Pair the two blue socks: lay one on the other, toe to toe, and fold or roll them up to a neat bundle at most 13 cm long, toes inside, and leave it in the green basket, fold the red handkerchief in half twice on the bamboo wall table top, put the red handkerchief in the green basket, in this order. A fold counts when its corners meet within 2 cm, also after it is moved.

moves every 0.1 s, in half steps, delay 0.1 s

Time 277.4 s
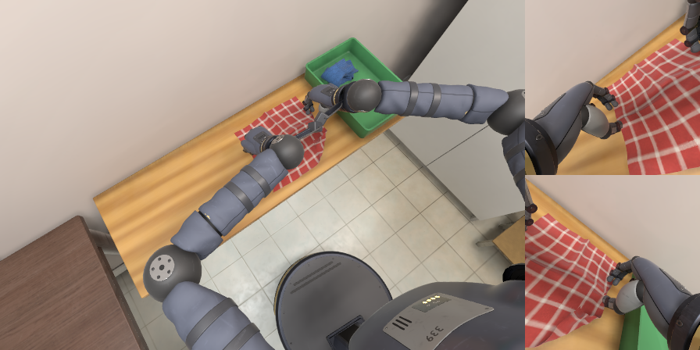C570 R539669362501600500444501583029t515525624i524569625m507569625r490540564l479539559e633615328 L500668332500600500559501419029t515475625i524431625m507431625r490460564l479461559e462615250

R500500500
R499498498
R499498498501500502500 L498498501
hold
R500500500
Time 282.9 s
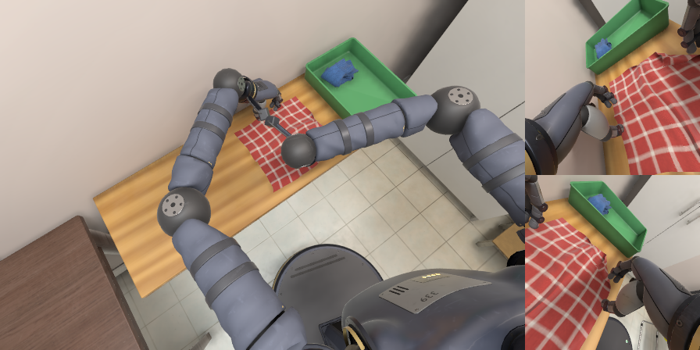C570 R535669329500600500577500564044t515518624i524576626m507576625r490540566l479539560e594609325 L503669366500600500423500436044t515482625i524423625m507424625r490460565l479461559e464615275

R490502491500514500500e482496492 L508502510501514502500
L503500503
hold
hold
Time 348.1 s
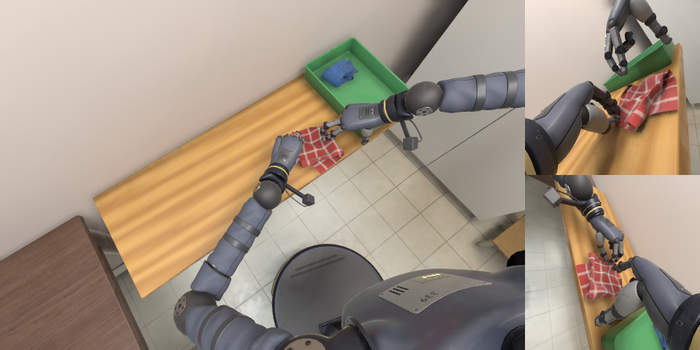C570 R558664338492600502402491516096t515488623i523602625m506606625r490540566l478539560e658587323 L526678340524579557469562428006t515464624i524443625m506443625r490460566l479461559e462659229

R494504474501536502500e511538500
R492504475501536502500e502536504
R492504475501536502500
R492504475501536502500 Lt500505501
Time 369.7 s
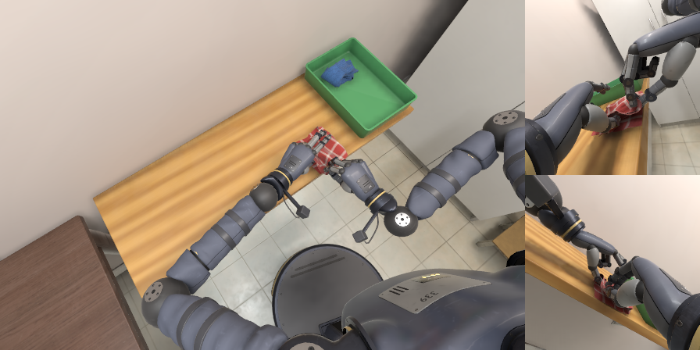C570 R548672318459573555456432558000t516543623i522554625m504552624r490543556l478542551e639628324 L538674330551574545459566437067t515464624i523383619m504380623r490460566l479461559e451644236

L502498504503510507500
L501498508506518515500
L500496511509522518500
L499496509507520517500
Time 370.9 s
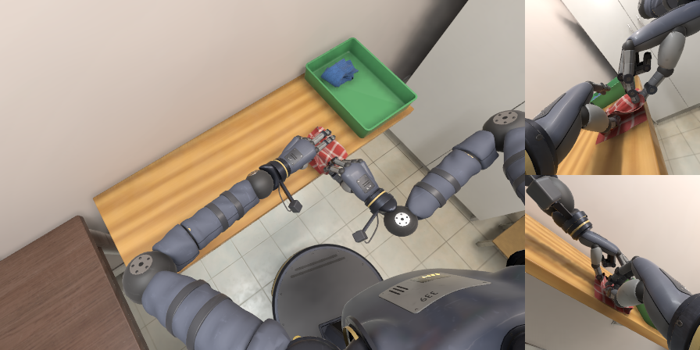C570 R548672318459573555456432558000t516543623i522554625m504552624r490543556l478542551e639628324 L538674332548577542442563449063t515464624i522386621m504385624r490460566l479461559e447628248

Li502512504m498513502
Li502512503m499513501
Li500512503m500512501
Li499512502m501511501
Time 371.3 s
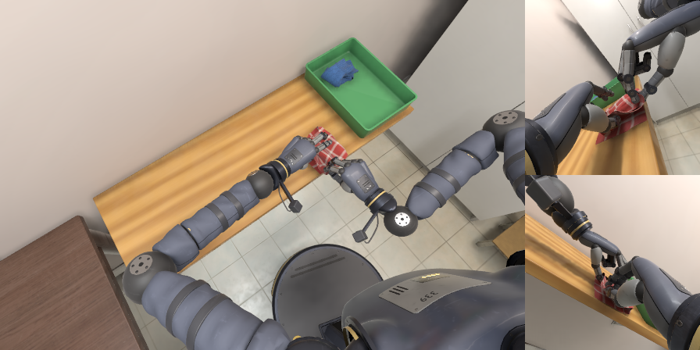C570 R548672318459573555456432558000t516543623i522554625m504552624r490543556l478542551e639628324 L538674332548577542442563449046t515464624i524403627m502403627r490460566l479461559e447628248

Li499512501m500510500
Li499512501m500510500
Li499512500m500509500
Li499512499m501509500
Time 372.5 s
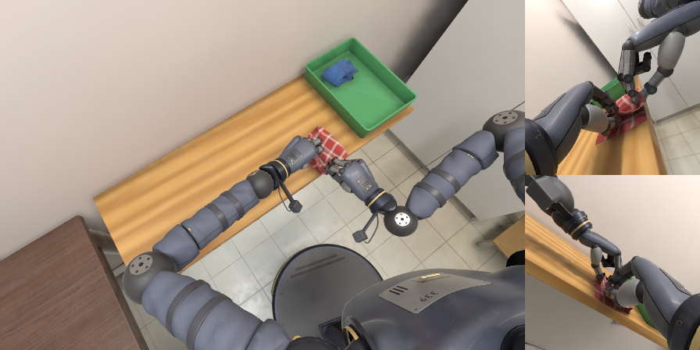C570 R548672318459573555456432558000t516543623i522554625m504552624r490543556l478542551e639628324 L538674332548577542442563449009t515464624i521441625m504439626r490460566l479461559e447628248

hold
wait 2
Li500505500m500504500
hold
hold
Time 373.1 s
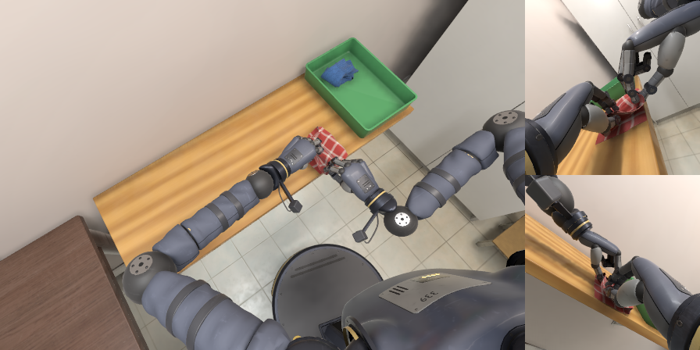C570 R548672318459573555456432558000t516543623i522554625m504552624r490543556l478542551e639628324 L538674332548577542442563449005t515464624i521444625m504444625r490460566l479461559e447628248

Li500501500
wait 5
L496500502500504500500
L493500505500506500500
L492500507500508500500
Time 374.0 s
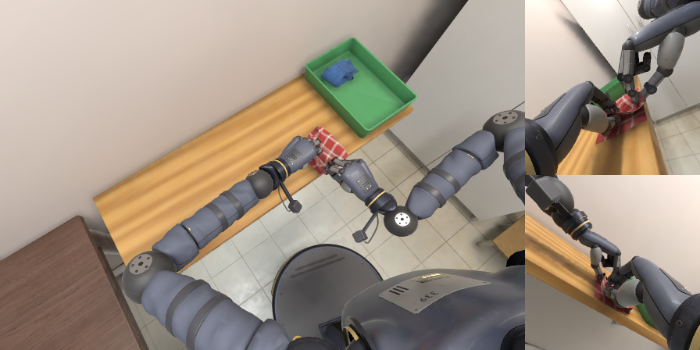C570 R548672318459573555456432558000t516543623i522554625m504552624r490543556l478542551e639628324 L538674332548577541441563450003t515464624i521446625m504446625r490460566l479461559e447627248

L492500507500508500500
L491498506501506502500
L491500506499508503500
L491500506498512501500
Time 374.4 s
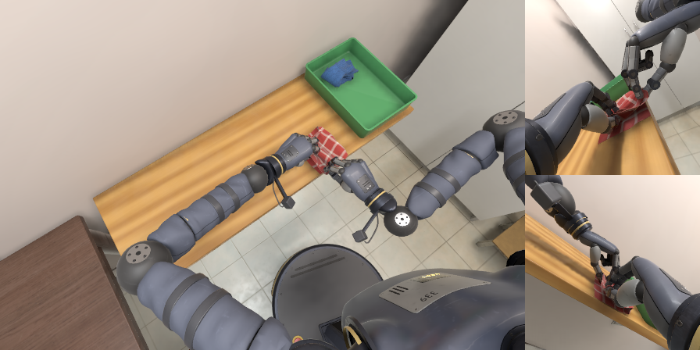C570 R548672318459573555456432558000t516543623i522554625m504552624r490543556l478542551e639628324 L536674333550578539438563453003t515464624i521446625m504446625r490460566l479461559e447621252

L490500508498514501500
L492500507499514503500
L491498506499512503500
L494498502498508501500
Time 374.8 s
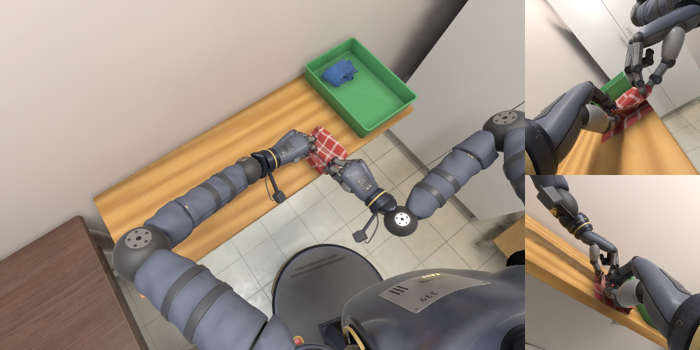C570 R548672318459573555456432558000t516543623i522554625m504552624r490543556l478542551e639628324 L535674335553578533433562459003t515464624i521446625m504446625r490460566l479461559e448613258

hold
L500500500
hold
hold
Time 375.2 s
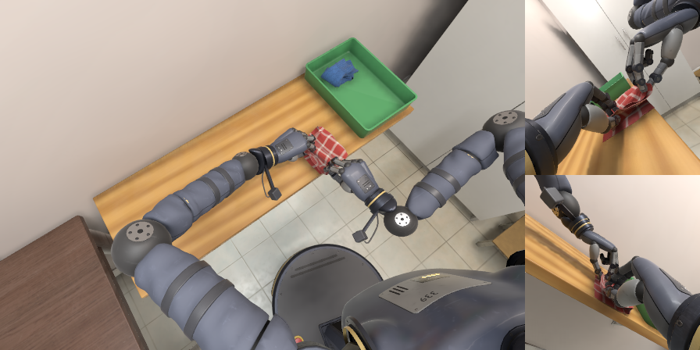C570 R548672318459573555456432558000t516543623i522554625m504552624r490543556l478542551e639628324 L534674335553579530432561461003t515464624i521446625m504446625r490460566l479461559e449611260

Li500504498m500507495
Li500505498m501509495
Li499505498m501508495
Li499504498m500505496
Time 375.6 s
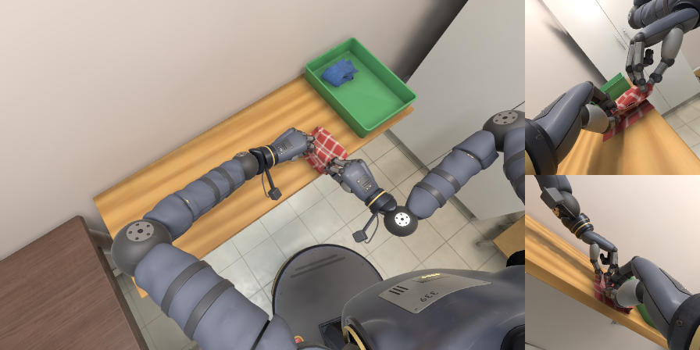C570 R548672318459573555456432558000t516543623i522554625m504552624r490543556l478542551e639628324 L534674335553579530432561461000t515464625i521449624m505452621r490460566l479461559e449611260

Lm500504496
Lm500503496
Li500503498m500503496
Lm500503496
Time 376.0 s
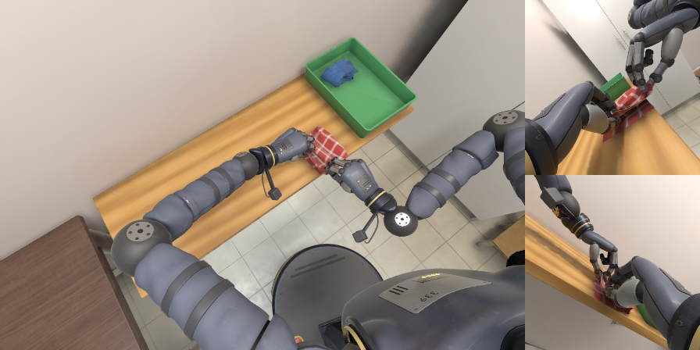C570 R548672318459573555456432558000t516543623i522554625m504552624r490543556l478542551e639628324 L534674335553579530432561461000t515466625i520451623m505456617r490460566l479461559e449611260

Li500503498m501503496
Li500503497m501503496
Li500504497m501503496
Li500504497m501502496
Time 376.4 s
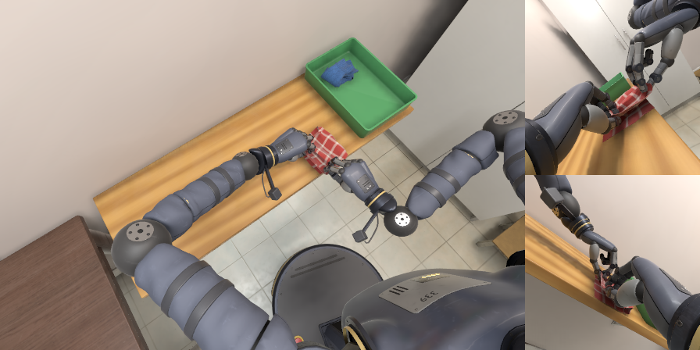C570 R548672318459573555456432558000t516543623i522554625m504552624r490543556l478542551e639628324 L534674335553579530432561461000t515467625i521453621m505458613r490460566l479461559e449611260

Li499505496
Lm500502498
Li499505496
Li500506496
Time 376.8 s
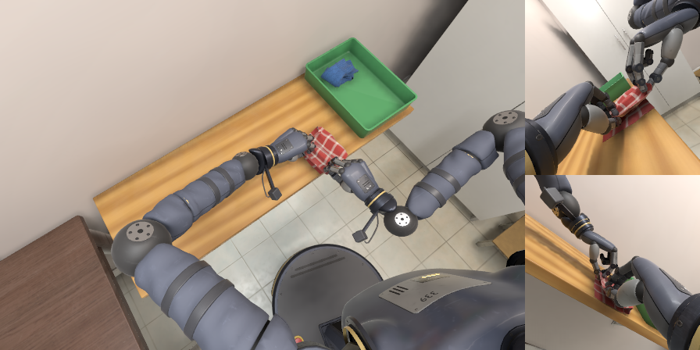C570 R548672318459573555456432558000t516543623i522554625m504552624r490543556l478542551e639628324 L534674335553579530432561461000t515468625i520455618m505459611r490460566l479461559e449611260

hold
R498500501 L501500502i500505496
R494504507 L497502510497506508500
R489506515500502500500 L492502516493514516500i500505496
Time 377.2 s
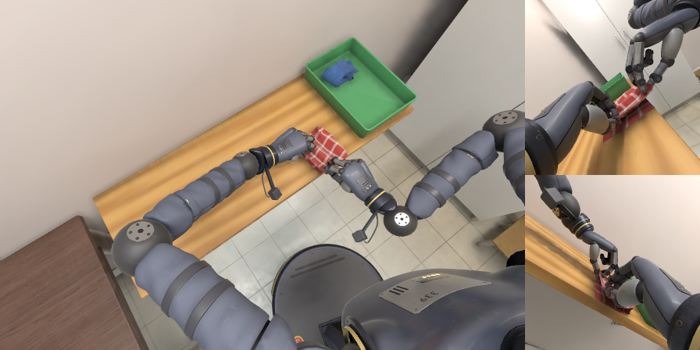C570 R547672318459573555456432558000t516543623i522554625m504552624r490543556l478542551e639628324 L534674335553579530431561461000t514469625i520456617m505459610r490460566l479461559e449611260

R487508520 L487500522492518518500i501505496
R486508519498502501500e486496503 L488502524490518519500
R485508517 L491504521490518523500i501505496
R488510513500502500500 L492504516491518525500
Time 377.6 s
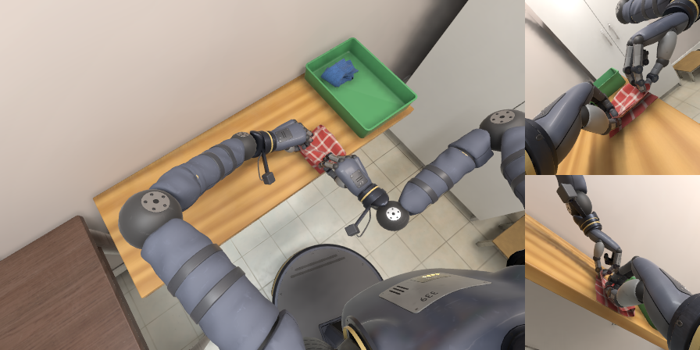C570 R544674322460573555457432559000t516543623i522554625m504552624r490543556l478542551e637628324 L531675340544588518419548467000t514469625i519457615m505460610r490460566l479461559e456600270

R492512512 L493504514492518527500e543462537
R491510510499502498500 L496506510492518527500e538476530
R492510507 L495506509493516525500e537480528
R494508507497502499500 L495506509496514521500e533484523
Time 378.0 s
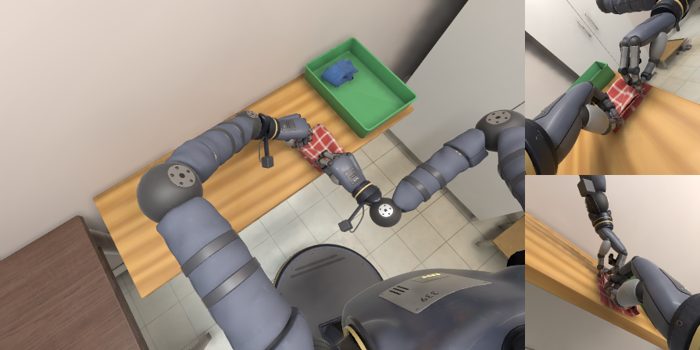C570 R542676325461574555457433560000t516543623i522554625m504552624r490543556l478542551e635629325 L529677342528596507407529477000t514469625i520457615m505460610r490460566l479461559e465591278

L498502505497508514500e518492512
hold
R499500498
hold
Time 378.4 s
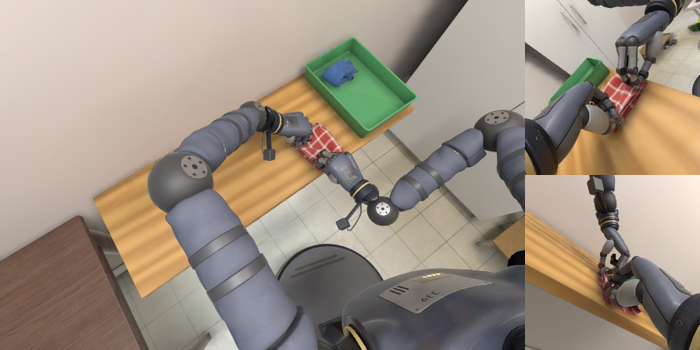C570 R542677326462574555458433561000t516543623i522554625m504552624r490543556l478542551e635629325 L529677342520598504404520481000t515469625i520457615m505460610r490460566l479461559e469589281

hold
Li500503499m500498503
Li500498503m499491507
hold
Li501498503m499493506
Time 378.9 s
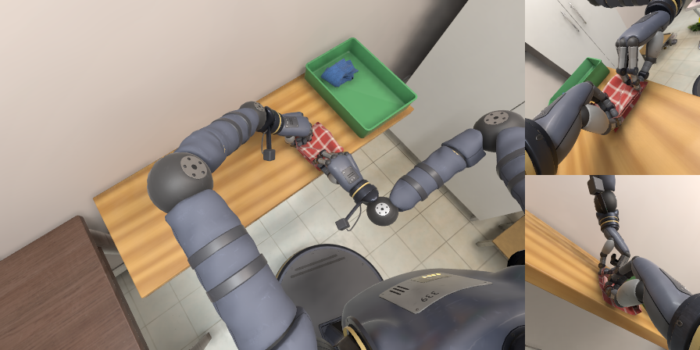C570 R541677326462574555458433561000t516543623i522554625m504552624r490543556l478542551e634629324 L529677342520598504404520481000t515468625i520456616m505457613r490460566l479461559e469589281

Li501498502
L500500500i500498502m500497503
Li500497502m500497503
Li500498502
Li500498502m500498503
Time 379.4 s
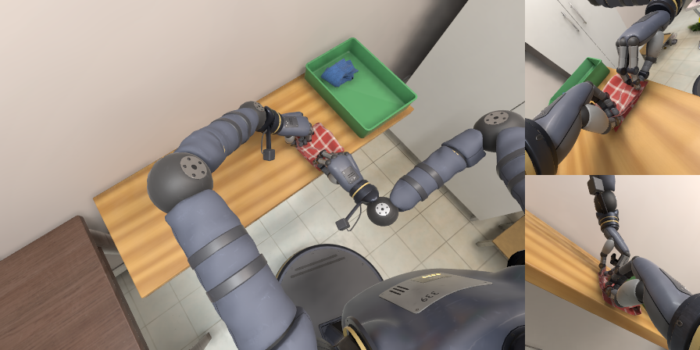C570 R542677325462575555458433561000t516543623i522554625m504552624r490543556l478542551e634629324 L528677343520598504404520481001t515466625i520451621m504448621r490460566l479461559e469589281

Li500498502m500498503
Li500497502m500498503
Li500497502
Li500497502
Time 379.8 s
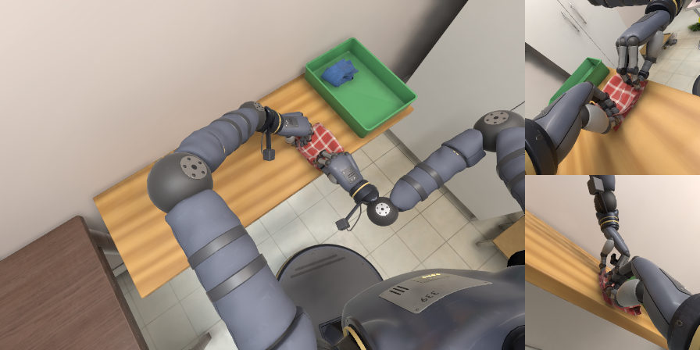C570 R542677325462575555458433561000t516543623i522554625m504552624r490543556l478542551e634629324 L528677343520598504404520481002t515464625i520448624m504445625r490460566l479461559e469589281

hold
hold
L498504501
L494506500
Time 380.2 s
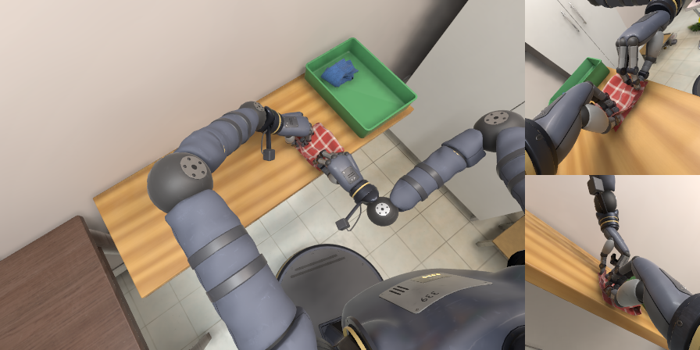C570 R542677326462575555458433561000t516543623i522554625m504552624r490543556l478542551e634629324 L528677343520598504404520481004t515464624i521445626m504445625r490460566l479461559e469589281

L494504500
hold
hold
L497500499
L493500499
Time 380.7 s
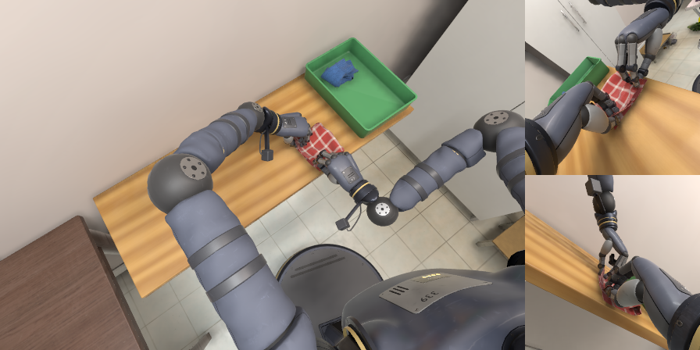C570 R542677326462575555458433561000t516543623i522554625m504552624r490543556l478542551e634629324 L527678343520598504404521481004t515464624i521445626m504445625r490460566l479461559e469590281

L489500500e489512494
L488500503e486518493
L490500502
L490500502
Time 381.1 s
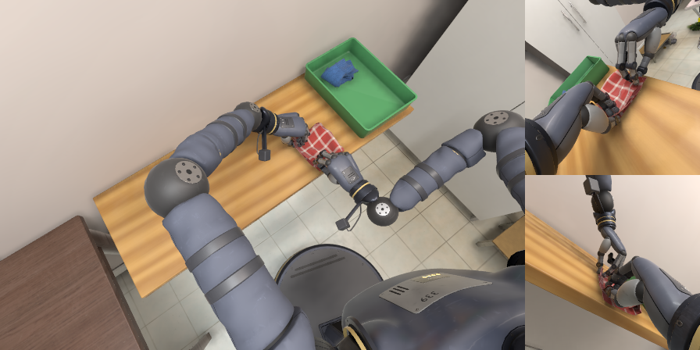C570 R542677326462575555458433561000t516543623i522554625m504552624r490543556l478542551e634629324 L526678343520598504404520481004t515464624i521445626m504445625r490460566l479461559e467592280

L494500500
hold
hold
L496500500e494508496
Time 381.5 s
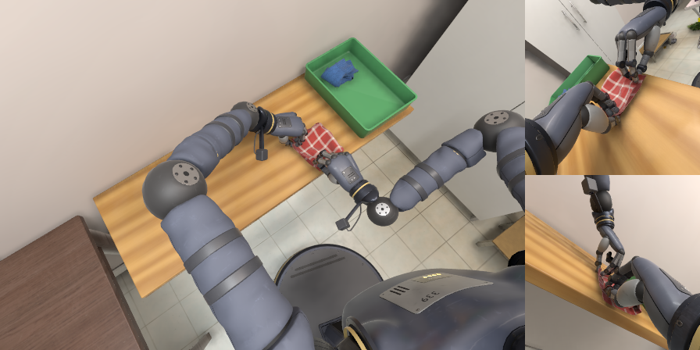C570 R542677326462575555458433561000t516543623i522554625m504552624r490543556l478542551e634629324 L524678343520598504404521481004t515464624i521445626m504445625r490460566l479461559e467593279

L492500501e490510491
L490500502e491512493
L490498502
L490500502
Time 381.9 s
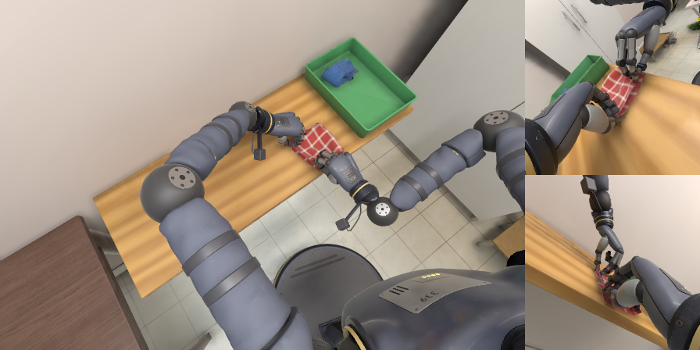C570 R541677325462575555457433561000t516543623i522554625m504552624r490543556l478542551e634629325 L523678343520598504404521481004t515464624i521445626m504445625r490460566l479461559e465594278

L491498504
L488498503
L486496502
L486492502
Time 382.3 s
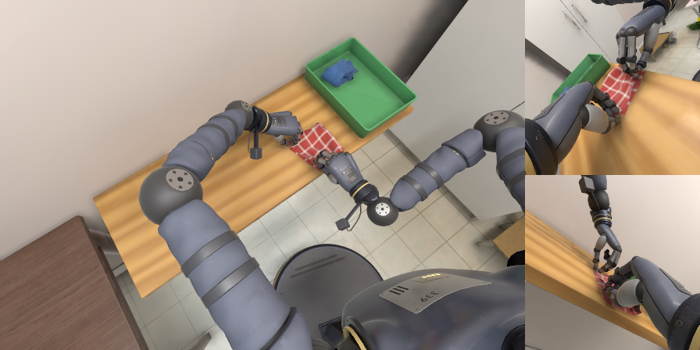C570 R542677326462575555458433561000t516543623i522554625m504552624r490543556l478542551e634629325 L520678344520598504404520481004t515464624i521445626m504445625r490460566l479461559e464595278

L487492501
L494496500
L498498501
hold
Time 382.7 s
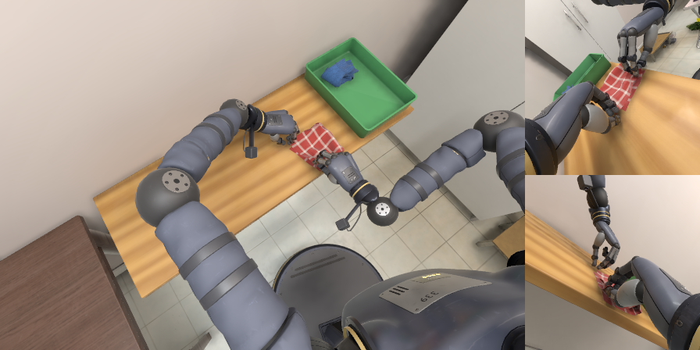C570 R542677325462575555458433561000t516543623i522554625m504552624r490543556l478542551e634629325 L518677344520598504404521481004t515464624i521445626m504445625r490460566l479461559e464595277

L500500500
L498500501
L494498500
L489494500500496496500
L482488499503490492500
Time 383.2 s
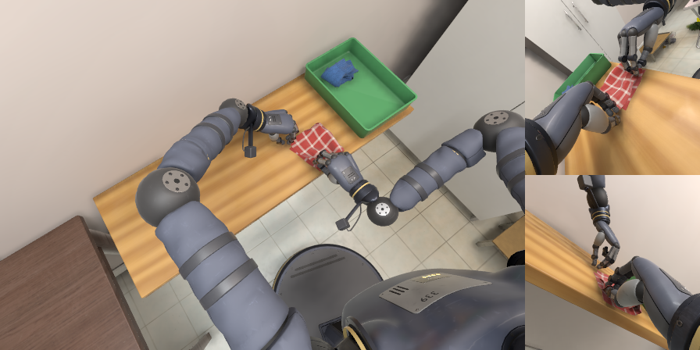C570 R542677325462575555458433561000t516543623i522554625m504552624r490543556l478542551e634629325 L517677344520598504404521481004t515464624i521445626m504445625r490460566l479461559e463595277

L475486497506480487500
L470482495507474484500
L467482494506472483500
L470482495508474482500
